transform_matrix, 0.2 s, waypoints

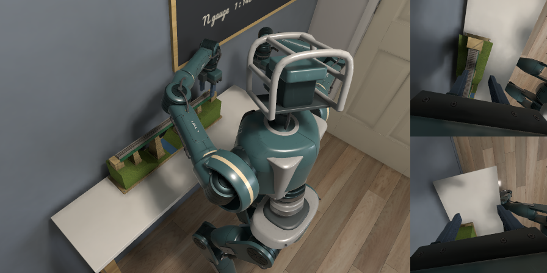R 347 -389 193, 0 1 -100, -100 -1 0, 80. L 443 -153 204, 1 0 -100, -100 0 -1, 46. Base. Camera -195 608 1034, 42 -51 -75, -74 -67 3
right matrix: 0.006 -1.000 -0.001 0.347 -1.000 -0.006 0.005 -0.389 -0.005 0.001 -1.000 0.193; gripper: 0.080
left matrix: 0.000 -1.000 0.006 0.443 -1.000 0.000 -0.002 -0.153 0.002 -0.006 -1.000 0.204; gripper: 0.046
base: 0.000 0.000 0.000

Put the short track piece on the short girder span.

right matrix: 0.005 -1.000 0.000 0.347 -1.000 -0.005 0.004 -0.388 -0.004 0.000 -1.000 0.193
left matrix: -0.001 -1.000 0.002 0.401 -1.000 0.001 -0.002 -0.144 0.002 -0.002 -1.000 0.226; gripper: 0.081
